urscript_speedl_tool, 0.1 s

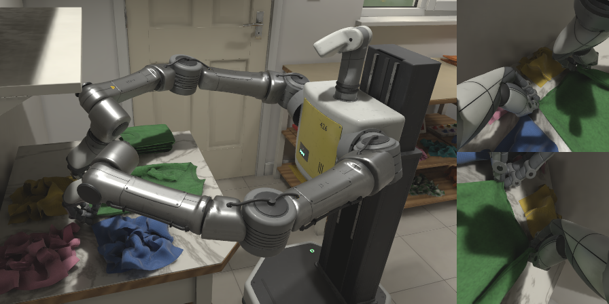R -353 623 955, -2 80 59, -84 31 -45, 0, tips 18 47 132, 25 62 135, 6 59 134, -11 57 131. L -309 628 794, 6 94 33, 100 -7 2, 0, tips 18 -48 133, 25 -61 136, 6 -55 133, -11 -53 132. Base. Camera 1457, 2 49 87, 100 -5 0

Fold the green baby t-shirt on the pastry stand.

speedl(in_tool([0.007, -0.001, 0.010, -0.07, 0.09, 0.01]), a=5) # right
rq_move(255) # right
set_thumb([0.000, 0.000, 0.000]) # right
set_index([0.000, 0.000, 0.000]) # right
set_middle([0.000, 0.000, 0.000]) # right
set_ring([0.000, 0.000, 0.000]) # right
speedl(in_tool([0.008, 0.006, -0.006, 0.00, 0.00, 0.00]), a=5) # left
rq_move(255) # left
set_thumb([0.000, 0.000, 0.000]) # left
set_index([0.000, 0.000, 0.000]) # left
set_middle([0.000, 0.000, 0.000]) # left
set_ring([0.000, 0.000, 0.000]) # left
set_base([0.000, 0.000, 0.00])
